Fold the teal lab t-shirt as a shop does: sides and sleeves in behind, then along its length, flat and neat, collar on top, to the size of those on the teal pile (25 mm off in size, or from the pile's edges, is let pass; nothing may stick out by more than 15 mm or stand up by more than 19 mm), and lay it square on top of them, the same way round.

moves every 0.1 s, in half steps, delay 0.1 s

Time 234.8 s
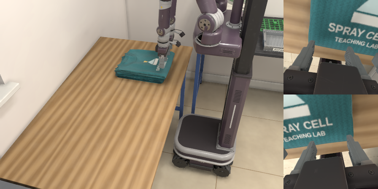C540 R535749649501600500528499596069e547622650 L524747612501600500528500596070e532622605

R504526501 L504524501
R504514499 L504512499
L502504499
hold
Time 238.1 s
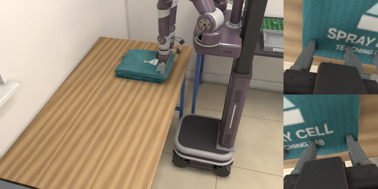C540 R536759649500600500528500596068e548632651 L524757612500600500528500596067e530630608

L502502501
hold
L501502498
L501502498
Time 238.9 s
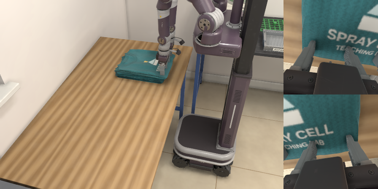C540 R536760649500600500528500596068e548633651 L524758612500600500528501596067e529632609

R502502499 L502500501
L502502501
R502500501
R502500501
hold
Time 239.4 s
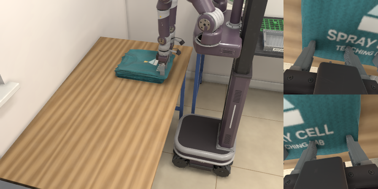C540 R536760649500600500528500596068e548633651 L524759612499600499528501596067e529632609

R502502501
L501502498
hold
L502500501
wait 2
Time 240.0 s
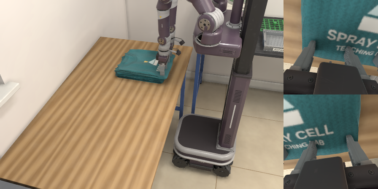C540 R536760649500600500528500596068e548633651 L524759612499600499528501596067e529632609

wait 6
R502496501 L502494501
R502490499 L502488501
R502486499e514488502 L500484500
R502482499e520490503 L500480500
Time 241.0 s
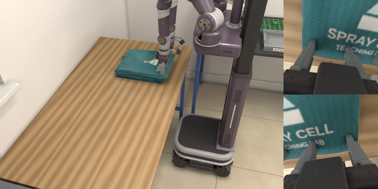C540 R536759649500600500528500596068e548632651 L524757612500600500528501596067e529631609

R502480499 L502478499
R500480500500498500500 L502480499502502501500
R502482501e499492502 L502482499e523488475
R501486498e498492499 L502486501501500498500e520490481
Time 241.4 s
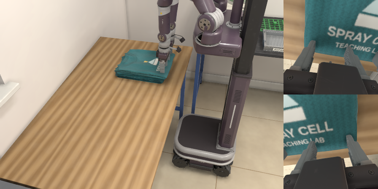C540 R536755649500600500528500596068e552628651 L524753612499600501529500596067e532626606

R502492499e504494499 L502492501e505496495
Re502498501 L500496500e498498499
hold
hold
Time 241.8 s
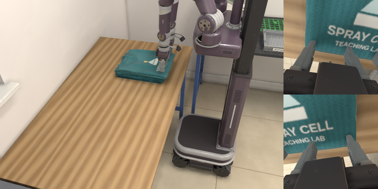C540 R536754649500600500528500596068e552627651 L524752612500600500528500596067e533626605

hold
hold
R502498499
R501496498 L502498499
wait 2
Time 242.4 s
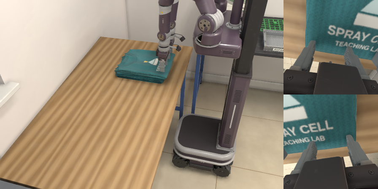C540 R536754649500600500528500596068e552627651 L524752612500600500528500596067e533626605

R502500499
hold
R502490499 L502490501
R502472499 L502472501
R502456499 L501456498
